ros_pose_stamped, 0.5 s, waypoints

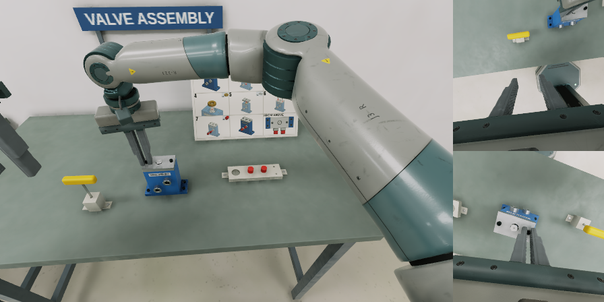R 566 174 138, 0 0 -100, -15 99 0, 8. L 406 323 296, 0 0 -100, -2 -100 0, 48. Camera 138 -6 558, 72 -7 -69, -10 -99 0
right_pose: {position: {x: 0.5661, y: 0.1743, z: 0.1382}, orientation: {x: 0.073, y: -0.997, z: 0.000, w: 0.001}}
right_gripper: {position: 0.0083}
left_pose: {position: {x: 0.4061, y: 0.3227, z: 0.2965}, orientation: {x: -1.000, y: 0.012, z: 0.000, w: 0.000}}
left_gripper: {position: 0.0484}

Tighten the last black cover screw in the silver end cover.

right_pose: {position: {x: 0.5672, y: 0.1748, z: 0.1391}, orientation: {x: -0.125, y: -0.992, z: 0.001, w: -0.002}}
right_gripper: {position: 0.0005}
left_pose: {position: {x: 0.4063, y: 0.3228, z: 0.2963}, orientation: {x: -1.000, y: 0.012, z: 0.000, w: 0.000}}
